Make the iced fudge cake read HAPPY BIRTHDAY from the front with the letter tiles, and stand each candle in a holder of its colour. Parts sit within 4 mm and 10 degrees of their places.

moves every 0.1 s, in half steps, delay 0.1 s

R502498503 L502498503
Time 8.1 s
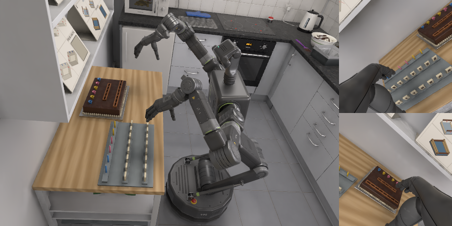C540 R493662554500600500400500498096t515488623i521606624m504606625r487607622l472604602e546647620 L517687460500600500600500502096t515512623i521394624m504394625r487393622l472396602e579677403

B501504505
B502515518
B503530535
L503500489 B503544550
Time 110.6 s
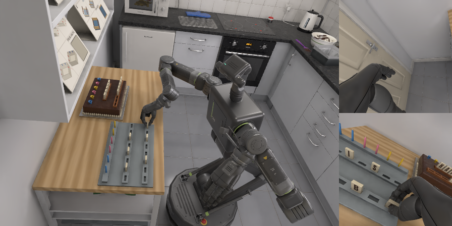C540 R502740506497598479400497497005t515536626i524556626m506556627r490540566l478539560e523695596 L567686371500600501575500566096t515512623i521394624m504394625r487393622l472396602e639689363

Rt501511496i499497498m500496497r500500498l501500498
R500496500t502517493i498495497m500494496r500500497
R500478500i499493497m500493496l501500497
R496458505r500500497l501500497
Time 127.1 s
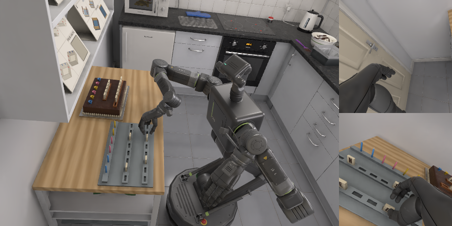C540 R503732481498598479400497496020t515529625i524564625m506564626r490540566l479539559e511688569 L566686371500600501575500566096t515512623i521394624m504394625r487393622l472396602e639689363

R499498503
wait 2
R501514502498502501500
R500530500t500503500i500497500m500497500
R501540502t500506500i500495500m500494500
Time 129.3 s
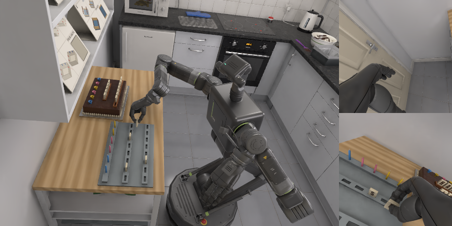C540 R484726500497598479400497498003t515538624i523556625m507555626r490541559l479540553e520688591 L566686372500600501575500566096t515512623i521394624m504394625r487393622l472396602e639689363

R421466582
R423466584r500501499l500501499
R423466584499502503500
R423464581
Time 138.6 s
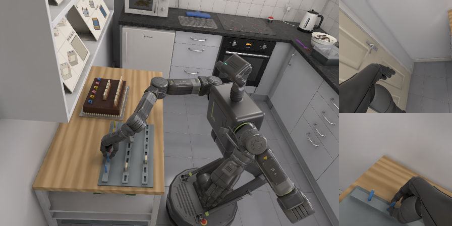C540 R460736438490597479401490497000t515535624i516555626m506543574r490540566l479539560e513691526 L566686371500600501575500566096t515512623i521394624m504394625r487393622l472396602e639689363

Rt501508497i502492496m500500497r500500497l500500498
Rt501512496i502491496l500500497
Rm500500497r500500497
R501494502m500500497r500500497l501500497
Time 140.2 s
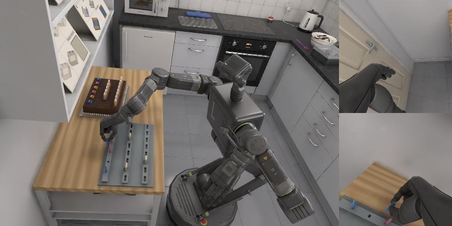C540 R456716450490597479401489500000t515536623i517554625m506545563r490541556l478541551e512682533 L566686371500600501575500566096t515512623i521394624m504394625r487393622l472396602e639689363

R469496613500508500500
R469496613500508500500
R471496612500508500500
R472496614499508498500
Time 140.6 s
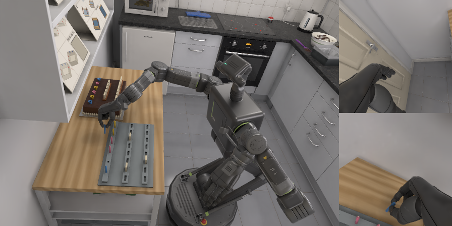C540 R450716472489597479401490506000t515536623i517554625m506545563r490543556l478542551e510682552 L566686371500600501575500566096t515512623i521394624m504394625r487393622l472396602e639689363

R471496612499508498500
R469498613502508499500
R469498613502508499500
R471498612500508500500
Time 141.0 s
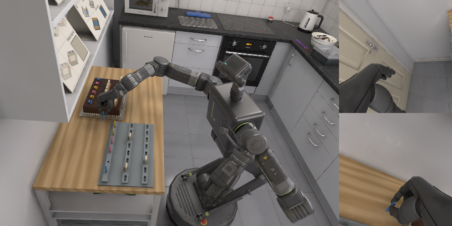C540 R442716497488597480401490512000t515536623i517554625m506545563r490543556l478542551e513683572 L566686371500600501575500566096t515512623i521394624m504394625r487393622l472396602e639689363

R471496612499508498500
R469496613500508500500
R469496613500508500500t502510497
R470498611500508500500
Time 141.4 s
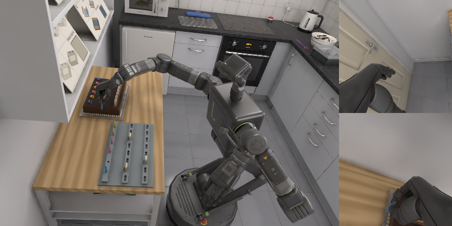C540 R437715516487597480402491517000t515536623i517554625m506545563r490543556l478542551e516685582 L566686371500600501575500566096t515512623i521394624m504394625r487393622l472396602e639689363

R471496612500510500500
R471496612500510500500
R471496612500508500500
R470498611500508500500
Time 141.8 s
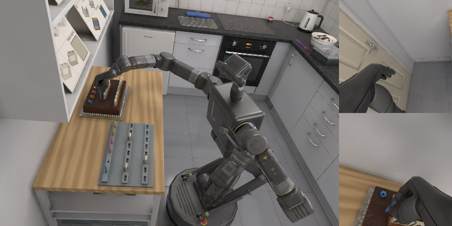C540 R430715542487597481403491523000t516536624i517554625m506545563r490543556l478542551e522686593 L566686372500600501575500566096t515512623i521394624m504394625r487393622l472396602e639689363

R471496612500508500500
R471496612500508500500
R470496611500508500500
R470498611500508500500
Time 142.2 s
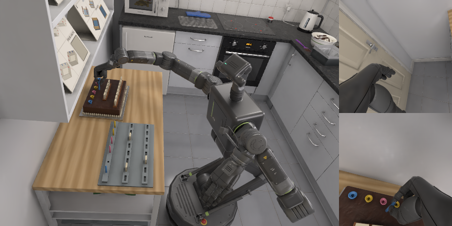C540 R423715564486597482404492528000t516536624i517554625m506545563r490543556l478542551e524687597 L566686372500600501575500566096t515512623i521394624m504394625r487393622l472396602e639689363

R471496608500510500500
R475498600500508500500
R480500578500506500500
R489502550
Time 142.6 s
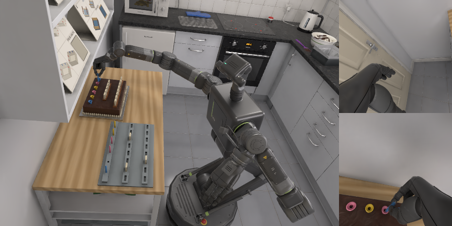C540 R418715584486597482406493533000t516536624i517554625m506545563r490543556l478542551e524687596 L566686372500600501575500566096t515512623i521394624m504394625r487393622l472396602e639689363

R495500522501502502500
hold
hold
hold
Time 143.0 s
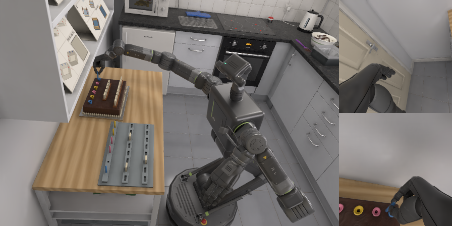C540 R417715586485597483406492534000t516536624i517554625m506545563r490543556l478542551e523688596 L566686372500600501575500566096t515512623i521394624m504394625r487393622l472396602e639689363

hold
hold
R501496497
hold
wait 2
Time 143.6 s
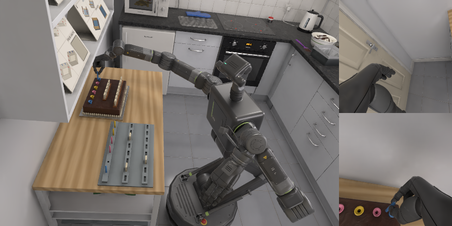C540 R416715586485597483406492534000t516536624i517554625m506545563r490543556l478542551e523687595 L566686372500600501575500566096t515512623i521394624m504394625r487393622l472396602e639689363

R503498512
R503500524502500499500
R505502530
R505504523
R505510516502500499500
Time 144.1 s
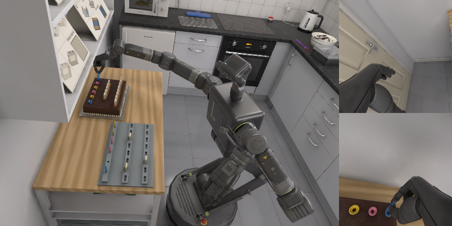C540 R417716589486598483406492534000t516536624i517554625m506545563r490543556l478542551e523687596 L566686372500600501575500566096t515512623i521394624m504394625r487393622l472396602e639689363

R503514508
R501516502
R502514499
R502508499
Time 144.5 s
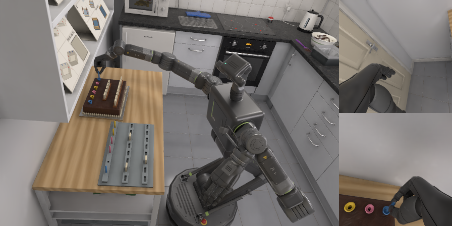C540 R417719592486598484406492534000t516536624i517554625m506545563r490543556l478542551e524689596 L566686372500600501575500566096t515512623i521394624m504394625r487393622l472396602e639689363

hold
hold
hold
R503502501t501505499i500495499
R503504501t499500500i500499500
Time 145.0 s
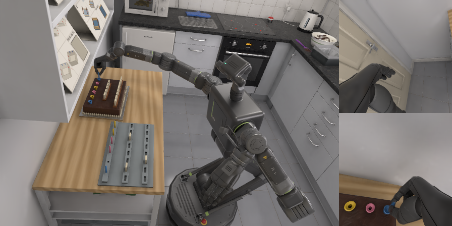C540 R417720591486598484406492534000t516536624i517554625m506545563r490543556l478542551e524689597 L566686372500600501575500566096t515512623i521394624m504394625r487393622l472396602e639689363

R503504501t500499500i500501500
Rt500498500
R502500499t500498500i500502500
Rt500497500i500503500
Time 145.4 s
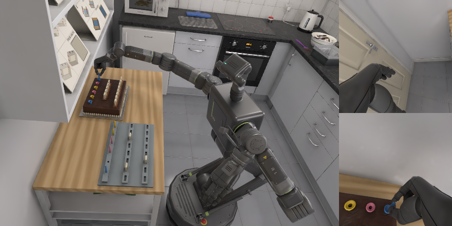C540 R417721592486598484406492534001t515534624i517556625m506545563r490543556l478542551e524690597 L566686372500600501575500566096t515512623i521394624m504394625r487393622l472396602e639689363

Rt500495500i499507500m500500503r500498504l500499503
R500492500t500497500m500499504r500499504
R502472499i499505500m500499508r500498507l501498506
R504452495l501499503
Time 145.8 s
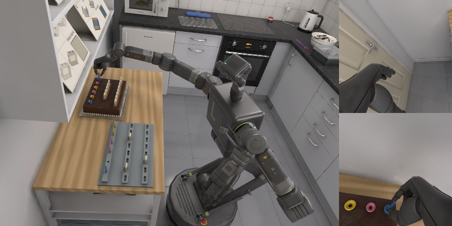C540 R417721591486598484406492534008t515530624i516562625m507544566r490542559l478541553e524689596 L566686372500600501575500566096t515512623i521394624m504394625r487393622l472396602e639689363

R511444476500498500500i499501500m500501504r499500503l501498503
R519450451500496500500m500500502r500500502l501499503
R527472422500492500500m500500502r500500502
R534492403498490501500r500500502l500500502
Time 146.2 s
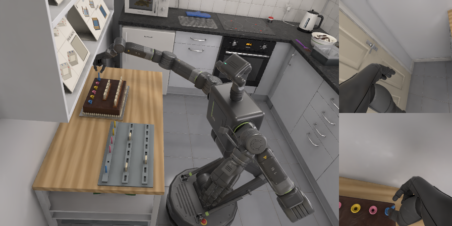C540 R419712587487598484406492533009t515530624i515564625m507544572r490541564l479539557e524686596 L566686372500600501575500566096t515512623i521394624m504394625r487393622l472396602e639689363

R538506391498490501500m500500502
R538508387498490501500
R540510386500490500500
R539508389500490500500e491494489
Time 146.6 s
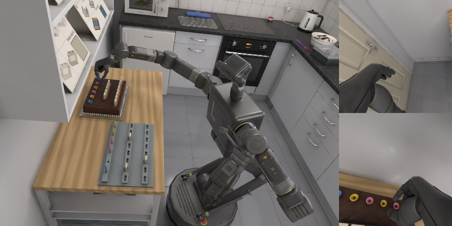C540 R426712566487598483404492526009t515530624i515564625m507543574r490541566l479539559e526687599 L566686372500600501575500566096t515512623i521394624m504394625r487393622l472396602e639689363

R539508389500490500500
R538508387500490500500
R538508387498488501500
R537508390498490501500
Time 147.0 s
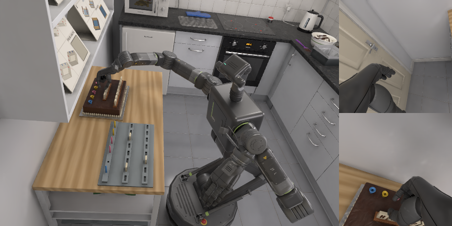C540 R434714540487598482402491519009t515530624i515564625m507543574r490541566l479539559e523687595 L566686372500600501575500566096t515512623i521394624m504394625r487393622l472396602e639689363

R538508391498490501500
R539508389500490500500
R539508389500490500500
R539508389500490500500
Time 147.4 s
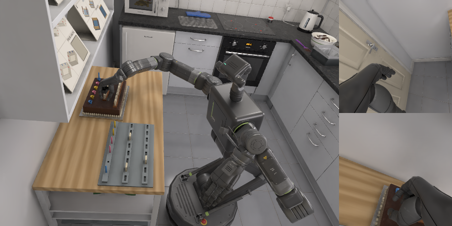C540 R442716518488597481401491512009t515530624i515564625m507543574r490541566l479539559e518686586 L566686372500600501575500566096t515512623i521394624m504394625r487393622l472396602e639689363

R539508389498488501500e475488440
R537510390498488501500e477492441
R538512391498488501500
R538520391500488500500
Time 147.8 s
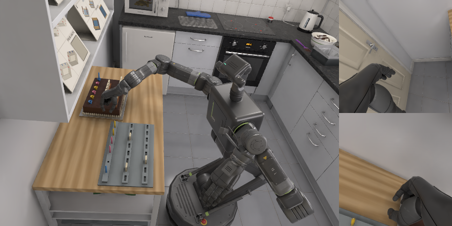C540 R448718498489597480401490506009t515530624i515564625m507543574r490541566l479539559e514685577 L566686371500600501575500566096t515512623i521394624m504394625r487393622l472396602e639689363

R537524392500490500500
R535530398500492500500
R530528420498494501500
R522524441
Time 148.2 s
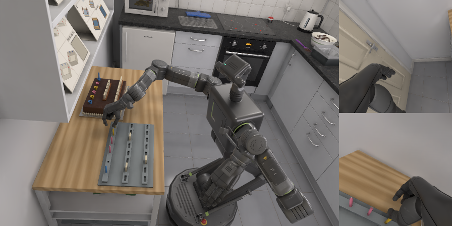C540 R457724473491597479401490498009t515530624i515564625m507543574r490541566l479539559e510687559 L566687371500600501575500566096t515512623i521394624m504394625r487393622l472396602e639689363

R513512471498498501500
hold
hold
hold
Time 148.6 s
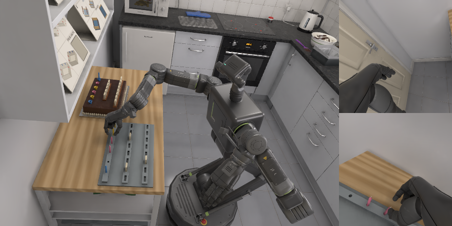C540 R459727468491597478401490497009t515530624i515564625m507543574r490541566l479539559e509688556 L566686371500600501575500566096t515512623i521394624m504394625r487393622l472396602e639689363

hold
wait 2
R500498504
hold
R500498504
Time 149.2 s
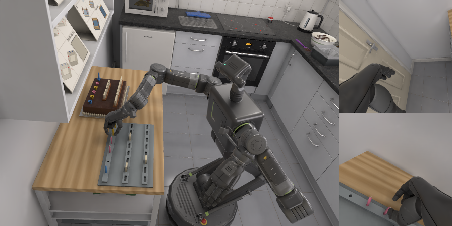C540 R459727468491597478401490497009t515530624i515564625m507543574r490541566l479539559e509688556 L566686371500600501575500566096t515512623i521394624m504394625r487393622l472396602e639689363

hold
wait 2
R501514502
R503532501t500502500i501497500
R503544501502500499500t500504500i501495500
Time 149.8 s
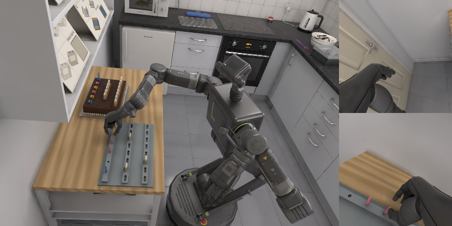C540 R459729468491597478401490497009t515530624i515564625m507543574r490541566l479539559e509689556 L566686371500600501575500566096t515512623i521394624m504394625r487393622l472396602e639689363

R501538502i501495500
R501522502t499503500i500495500
Rt499503500i500495500
Rt500503500i500495500
